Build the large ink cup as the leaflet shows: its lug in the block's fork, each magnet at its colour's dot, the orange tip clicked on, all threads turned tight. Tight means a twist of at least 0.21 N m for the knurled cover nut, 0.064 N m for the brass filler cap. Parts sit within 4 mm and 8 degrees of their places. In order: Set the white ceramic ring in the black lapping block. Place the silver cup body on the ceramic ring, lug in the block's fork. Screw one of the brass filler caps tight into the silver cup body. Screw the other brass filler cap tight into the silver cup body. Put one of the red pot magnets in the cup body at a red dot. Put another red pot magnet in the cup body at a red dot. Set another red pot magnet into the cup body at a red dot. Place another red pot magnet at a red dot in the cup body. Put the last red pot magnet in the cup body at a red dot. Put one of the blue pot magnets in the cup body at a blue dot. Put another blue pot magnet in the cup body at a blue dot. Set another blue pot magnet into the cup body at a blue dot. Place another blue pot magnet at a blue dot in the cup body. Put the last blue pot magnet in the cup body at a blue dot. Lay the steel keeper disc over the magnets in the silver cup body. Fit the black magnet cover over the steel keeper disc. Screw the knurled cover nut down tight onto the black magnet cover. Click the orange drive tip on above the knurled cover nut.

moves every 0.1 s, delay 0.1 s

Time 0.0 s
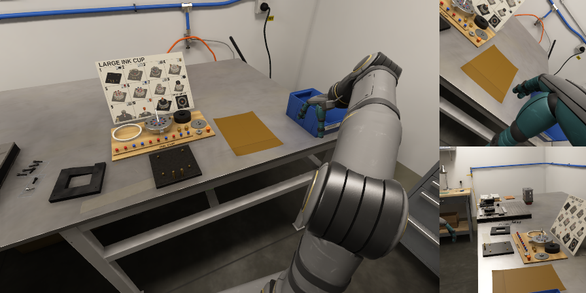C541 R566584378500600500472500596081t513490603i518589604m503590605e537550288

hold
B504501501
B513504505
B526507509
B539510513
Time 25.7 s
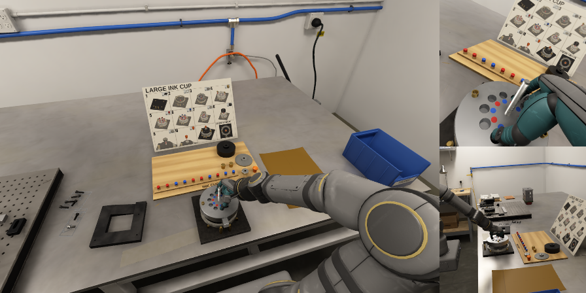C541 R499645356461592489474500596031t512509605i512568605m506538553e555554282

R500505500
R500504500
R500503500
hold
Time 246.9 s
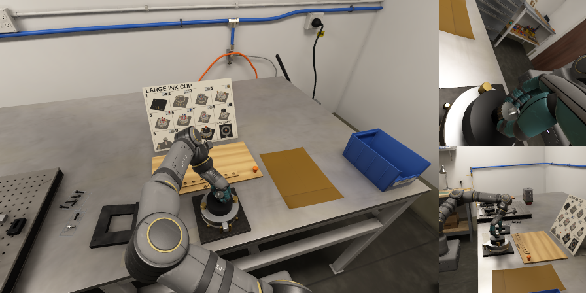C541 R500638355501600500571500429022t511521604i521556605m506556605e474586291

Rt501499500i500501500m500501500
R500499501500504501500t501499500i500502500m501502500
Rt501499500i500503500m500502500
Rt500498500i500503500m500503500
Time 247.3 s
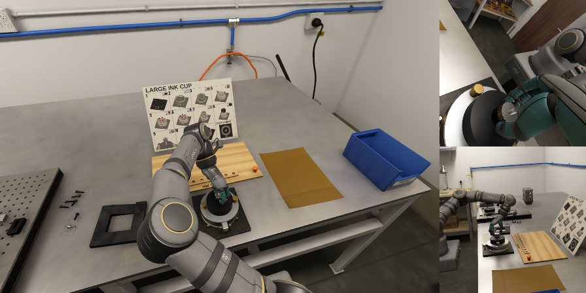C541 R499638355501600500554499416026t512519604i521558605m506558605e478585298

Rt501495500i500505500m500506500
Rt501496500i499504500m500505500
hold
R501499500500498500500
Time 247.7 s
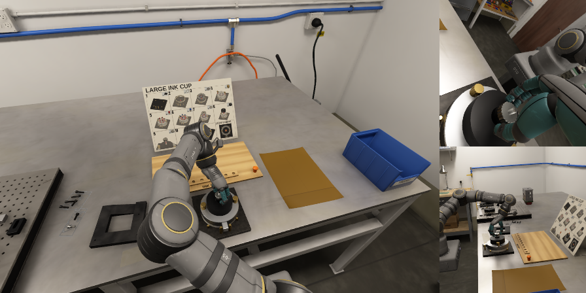C541 R499638355500600500554500416035t513515604i520563605m506563605e478585298

R501499500500480500500
R501499500500458500500e494488469
R500500499500441500500
R500499499500434500500
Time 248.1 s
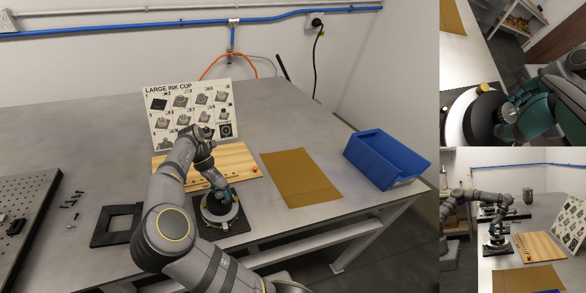C541 R499637355500600500577500436036t513515604i520563605m506564605e477583294

R501499499500433500500
R502499500500433500500
R502500500501432499500e526465447
R502500500501432499500
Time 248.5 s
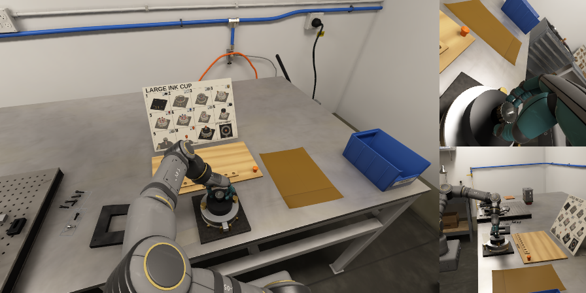C541 R500637355499600499599501511036t513515604i520563605m506564605e478575275

R501500500501432500500
R501500500500433500500
R501500500500433500500
R501500500500434500500
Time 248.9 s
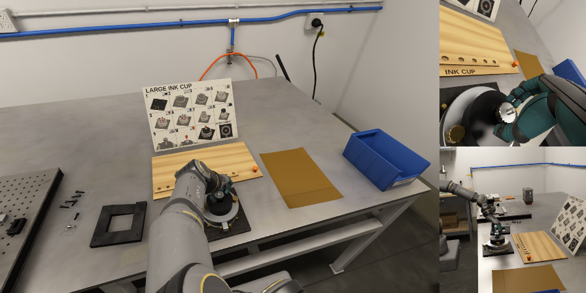C541 R500637355500600500567500574036t513515604i520563605m506564605e493561262

R501502500500441500500e569473508
R502504501500451500500
R502503501501458500500e546489515
R502502501501460499500
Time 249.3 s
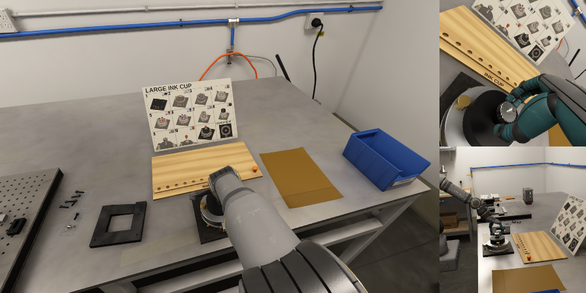C541 R499637355499600500495500600036t513515604i520563605m506564605e517550263

R502501502500461499500
R502501502500460499500
R501500502500458500500
R500499502501450501500
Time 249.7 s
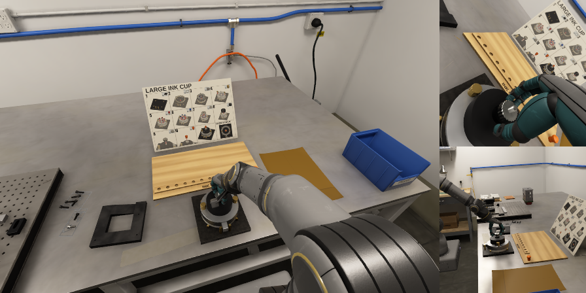C541 R500638355501600499449501586036t513515604i520563605m506564605e529548269

R500498503501441501500
R500499503501435501500
R501499503501433501500
R501500502500433501500
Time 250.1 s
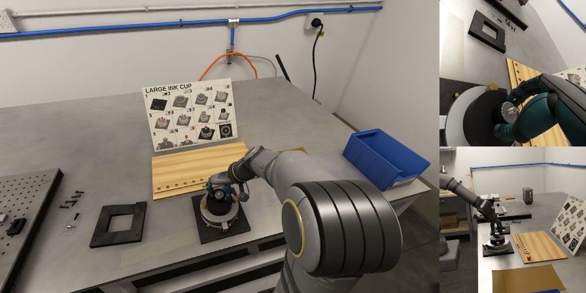C541 R500638355501600500409501542036t513515604i520563605m506564605e529549281

R501500501500433500500
R500500500499433500500e494520548
R500500500499433500500
R500500500499433500500
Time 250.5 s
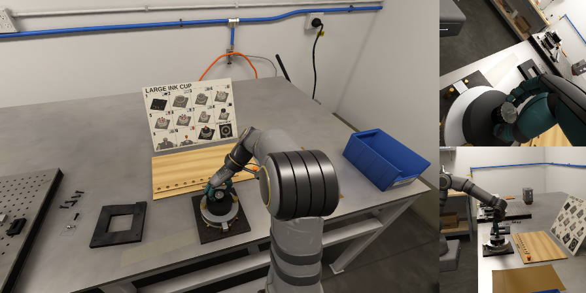C541 R499637355500600501407500463036t513515604i520563605m506564605e526554299

R500500501500438500500
R500500501500458500500
hold
hold
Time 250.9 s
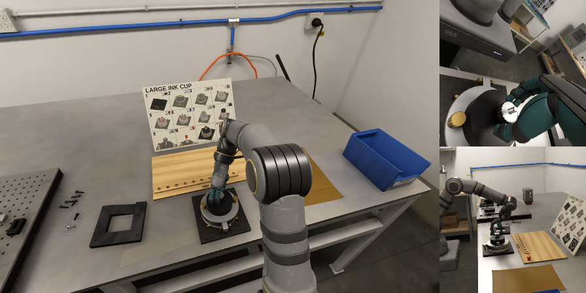C541 R500637355500600500456500410036t513515604i520563605m506564605e523561310

Rt500504500i500496500m500497500
Rt500510500i500491500m500491500
Rt500505500i500495500m500490500
Rt500504500i500497500m500495500
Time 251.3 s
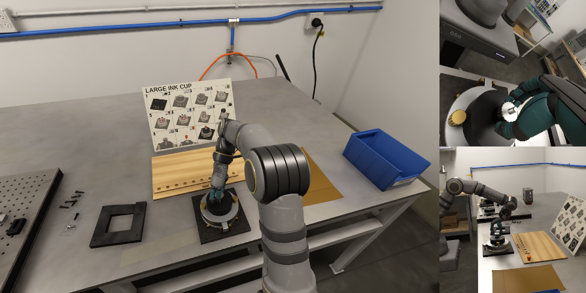C541 R499638355500600500460500408026t513520605i520559606m506559606e523561310

Rt500503499i500497499m500498499
Rt501512497i499493498m499495497
Rt501515496i499492498m499493497
Ri499492498
Ri499491498m500493498
Rt501514496
hold
Rt501515496m500492497
hold
Ri498491498
Rt502516495
Ri498490497
R501499500500505500500t502517495m500491497
R501500500500524500500
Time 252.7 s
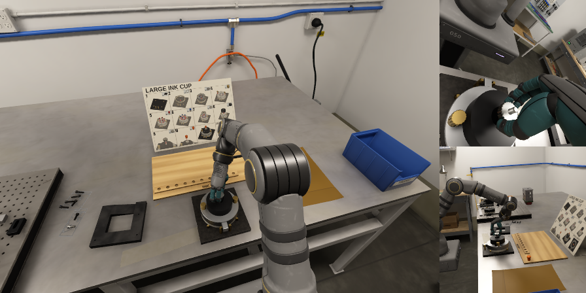C541 R499638355500600500460500408022t513522604i520557605m505557605e523561310

R501500500500546500500t502518495
R502499500500560500500t502519494i499489497
R502499500500566500500
R502499500500567500500
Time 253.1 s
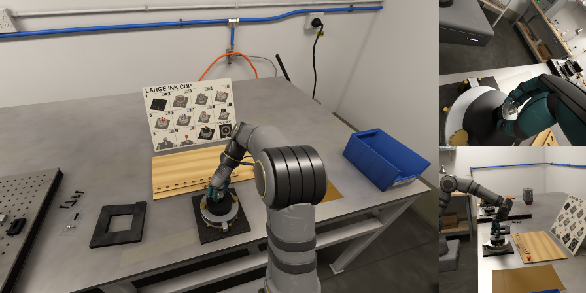C541 R499638355500600500425500434022t512522604i520557605m506557605e526557305

R502499500500568500500
R502499500500567501500
R502500500500567501500
R502500499500567500500
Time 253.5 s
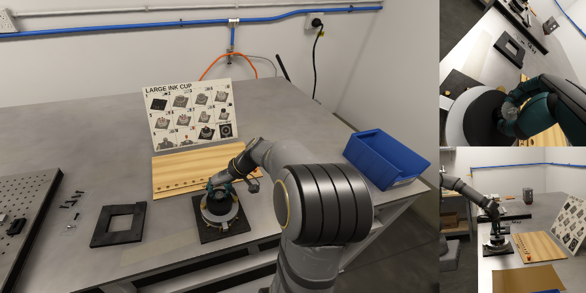C541 R500638355501600500400501509022t512522604i521557605m506557605e529550289

R502500499500566500500
R502500499500558500500
R502499499501549500500t504518494i497489497m499489496e491500470
R501499500501543500500
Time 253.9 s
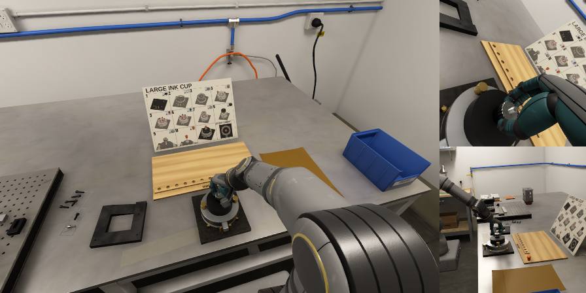C541 R500638355500600499442501581022t512523604i521558605m506558605e530548272

R501499500501541500500
R500499500500540500500
R500499500500540500500
R500499500500545500500
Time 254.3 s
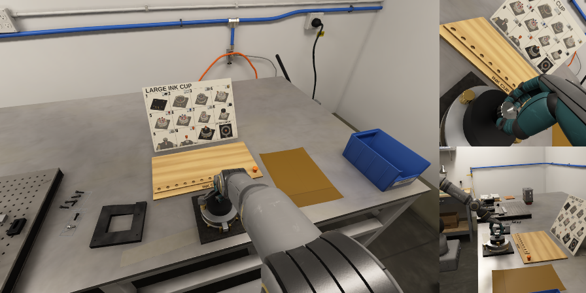C541 R500638355499600500488500599022t514523604i520558606m505557605e522549265

R500499500500554499500e420535480
R500500500500562499500
R500500500500566499500
R500500500500567500500t500518494i498487496m500491496
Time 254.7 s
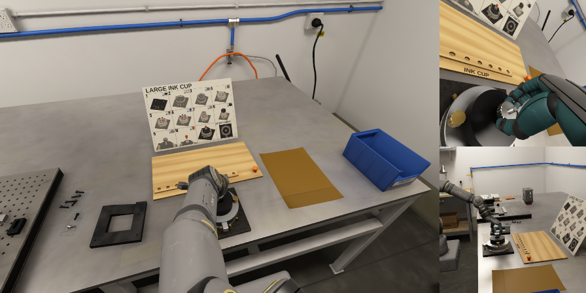C541 R500637355500600500542500591022t514523604i520558606m505557605e497559258

R501500500500567500500
R501500501499567500500
R501500501499567500500
R501500500499567500500
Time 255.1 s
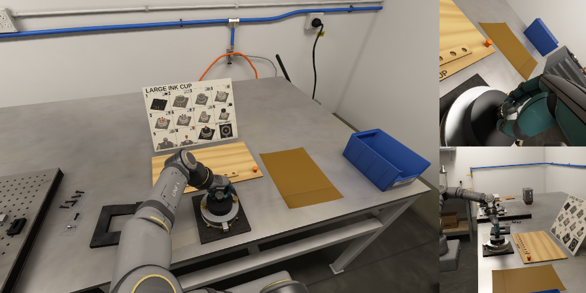C541 R499638355500600501595500531022t513522604i520557605m506557605e477576267

R501500500500567500500i499489497
R501500500500567501500e505515559
R501500501499567501500e516503556
R501499501499555501500t502510498i498495499m500495499
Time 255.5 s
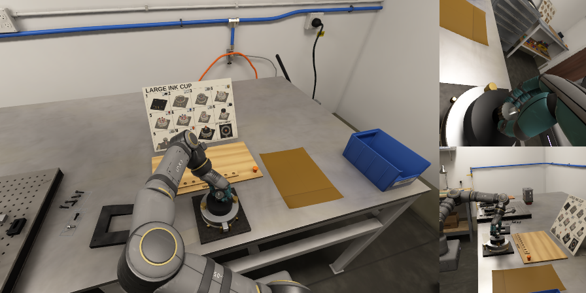C541 R499638355500600501582500443022t510522604i521557605m506557605e473586287

R500499500499533501500t501500500i499500500m500499500e513496525
R500499500500514500500t502499500i499501500m499500500
Rt503498500i500502500m500501500
Rt502498500i500502500m500502500
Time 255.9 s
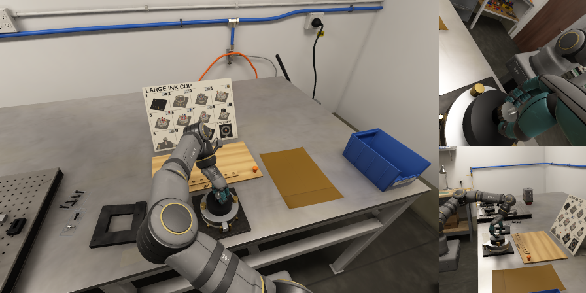C541 R499638355500600500554500416025t509521604i520558605m506559605e477585298

Rt502497500i500503500m500502500
R501500500t502495500i500505500m500505499
Ri500503500m500503500
hold
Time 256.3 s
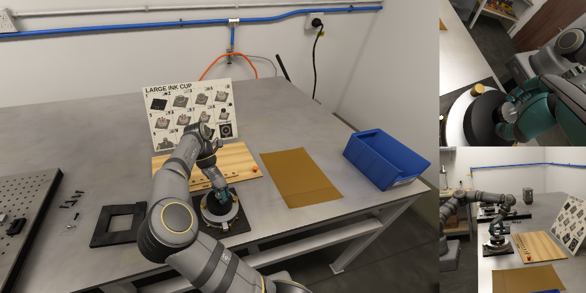C541 R499638355500600500554500416032t512518604i521562605m506562605e477585298

Ri499502500
Rt500494501i498508501m499493497
Rt500485502i496517501m498481483
Rt500478500i494521499m499475467
Rt501481498i495517497m500480464
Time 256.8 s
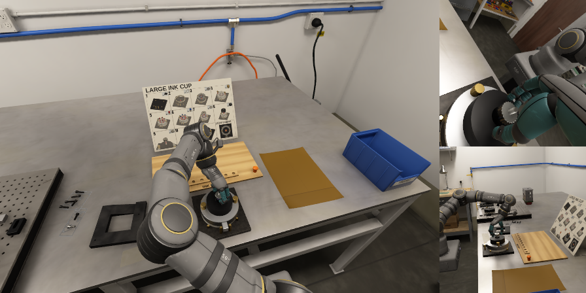C541 R499638355500600500554500416043t512509605i519572607m505557601e477585298

Ri496509497m501484469
Rm501496486
Rm501499495
hold
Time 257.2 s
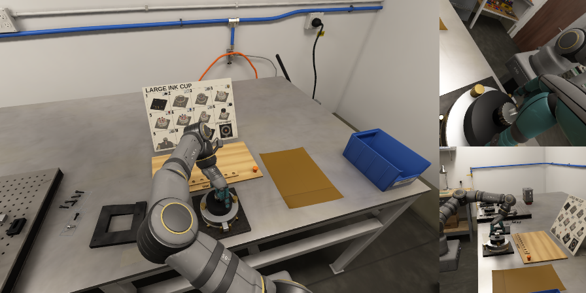C541 R499638355500600500554500416058t513491604i513586605m505537565e477585298

Rt500499500m500500499
R500499500500495501500t500507501i500496500
R500499500500476501500t500513501i500491500
R500499500500455500500i500489500
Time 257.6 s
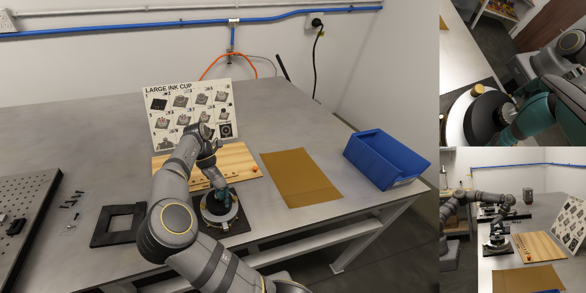C541 R499638355500600500557500418055t513492604i513582606m505537563e477585298

R500500499500441500500t500510499
R501500499500435499500t500507499i500492499e498478447
R501499499500434499500t500510500i500490500
R501499499500433499500t500503500i500497500
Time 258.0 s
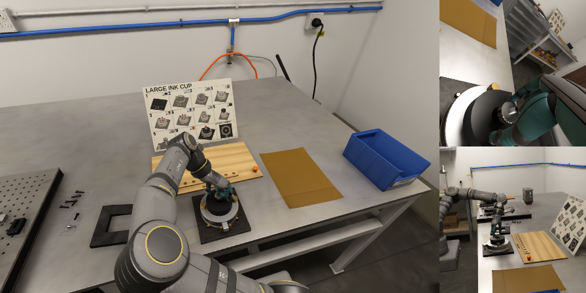C541 R499638355499600500596501473035t513506604i513571605m505537563e475580284

R501499499500434499500t500510499i501491499m500500498
R501500499501434499500t500502500i500497500m500500499
R501500500501434500500t500503500
R502500500501433500500t500504500i500495500
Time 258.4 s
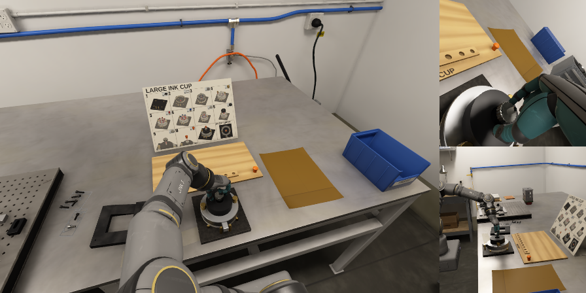C541 R499638355500600500586500551024t513513604i513563605m505537562e482569266

R502500500500434500500t500512498i501488498m500500498
R501501500500436500500t499500500i500502500m500500501
R501502500500443500500
R500503500500450500500t500494501i500506501e562480514
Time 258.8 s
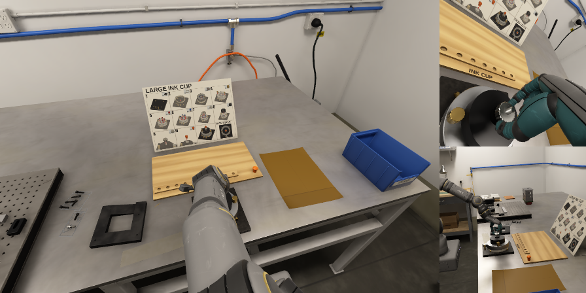C541 R499637355500600500533500594016t513520604i513560605m505537561e504555260

R501503500500456499500i500502500
R502502501500459499500e542493517
R502501502500461500500
R502501502500461500500t500501500
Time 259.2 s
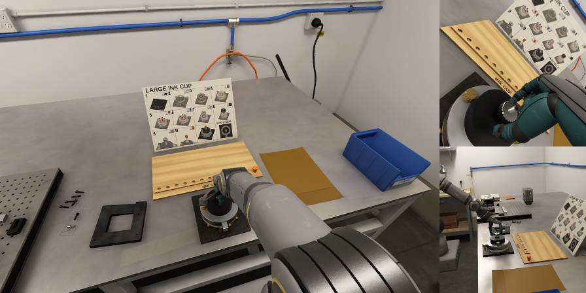C541 R499638354500600499471501596024t513514605i513564605m505537563e524549266

R501500502500455500500
R501500502501446500500
R501498503502452501500
R501498503502470502500
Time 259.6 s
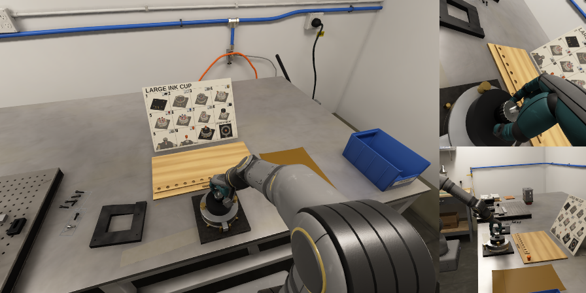C541 R500638355501600499424501565023t513515605i513565605m505537563e530548274

hold
hold
Rt500499500
R500500501
R500500501498499500500
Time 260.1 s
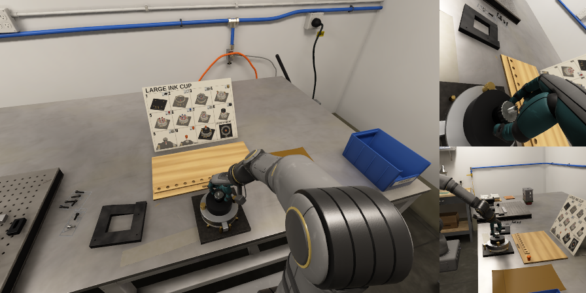C541 R500638355499600501414499551023t513515605i513565605m505537563e530548279

R501500501495498502500
R501500502491496505500
R501501503486494508500
R501501505481491510500
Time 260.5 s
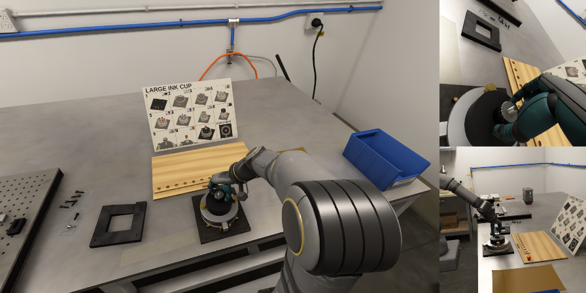C541 R500638355496600494412500548024t513514605i513565605m505537563e529549281

R501501505476488511500
R501501505473487512500
R501502505471487512500
R501503505470487511500
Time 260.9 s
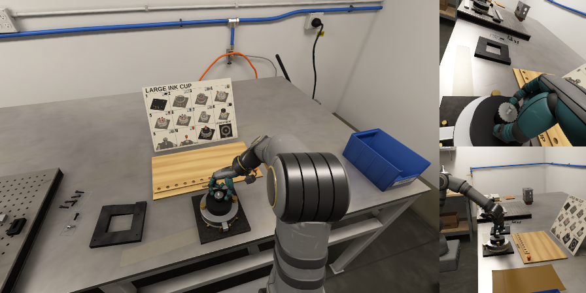C541 R499638355487592464407500536024t513514605i513565605m505537563e528553297

R500503505469486510500
R499503504469486508500
R499503504469486507500t500501500
R499503503471487505500t500503500i500498500
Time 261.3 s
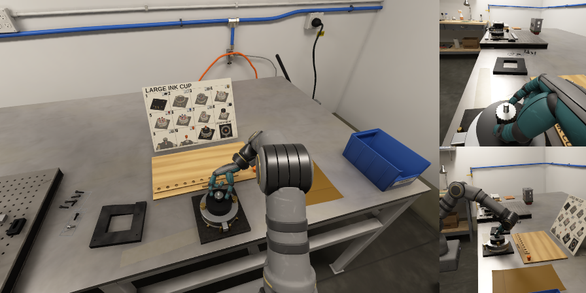C541 R499638356486571431402500519024t513514605i513565605m505537563e528565316

R499503503473489504500t500510499i500491499m500500498
R499503502479491503500t500503500i500498500m500500499
R499502501485494502500t501509498i501491498m500500498e503527516
R499501500491496501500t500497500i500503500m500500501
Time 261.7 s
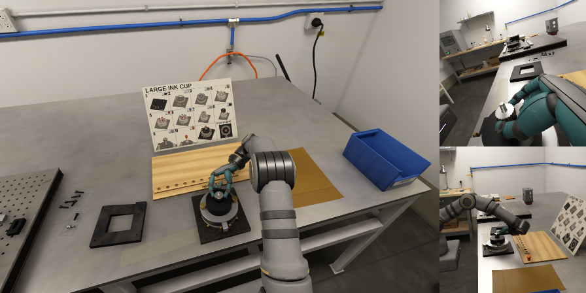C541 R499638356494546412400499506017t513519604i513560605m505537561e527581328

Rt499496500
Rt499495500i499504501
Rt500498500
hold
Rt500501500i500499500
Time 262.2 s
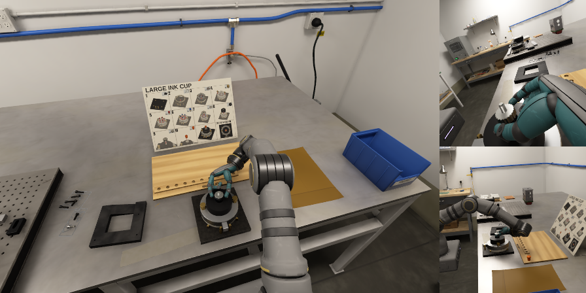C541 R499638356496541409400499504021t513516604i513562605m505537562e528584331

hold
hold
R499500500
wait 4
Rt500506500i500495500
Rt500510500e505500500
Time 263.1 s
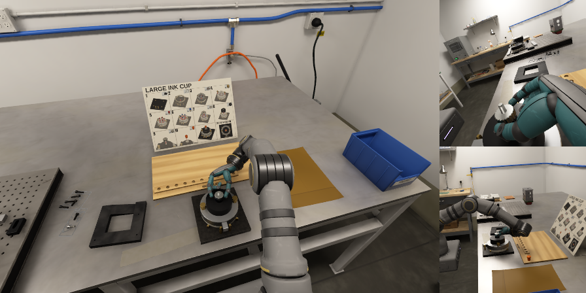C541 R499638356496541409400499504020t513516604i513562605m505537562e528584331

Rt500502500i500495500
R500499500t500498500i500495500
Rt501506499i501495499
Rt502521495i503484495m500500498
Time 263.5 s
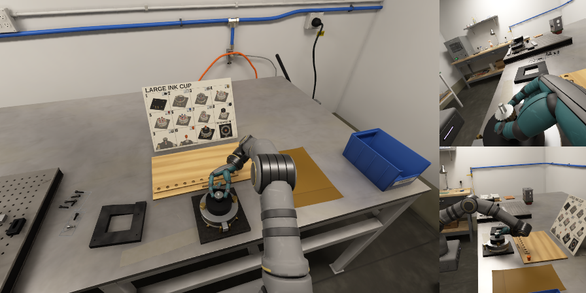C541 R498638356496541409400499504017t513517605i513557606m505537562e529584331

Rt503532488i504475489m500500497
Rt504534486i505472487
Ri503471486m500500497
hold
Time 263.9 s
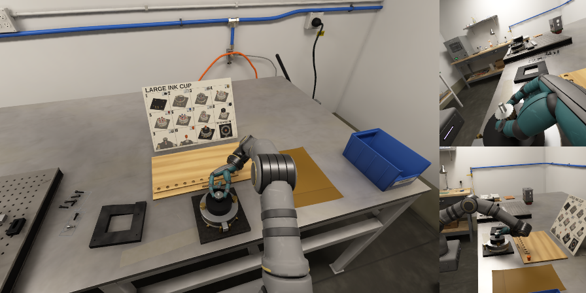C541 R499638356496541409400499504013t513521605i513556605m505537559e529584330

Rm500500497
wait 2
R501499500499511500500m500500498
R503499500499522500500
R505499499500530500500
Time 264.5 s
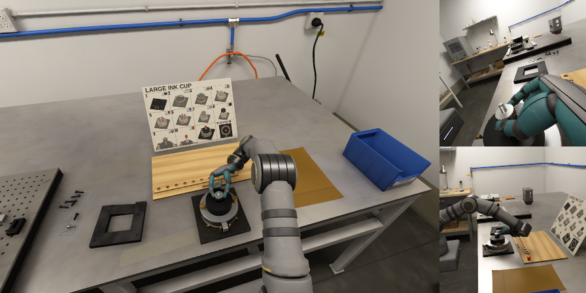C541 R499638356494541409400499507013t513521605i514555605m505537556e530584330

R505499499500532500500m500501498
R504499499500532500500
R504500498500532500500
R504500498500532500500
